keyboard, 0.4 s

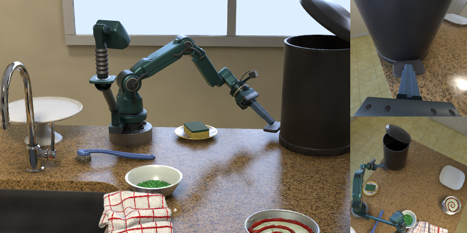R 324 666 1909, 65 57 -51, -62 0 -79, 0. Camera 720, 0 32 95, 100 1 0

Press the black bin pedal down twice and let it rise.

> a3 r14 w1
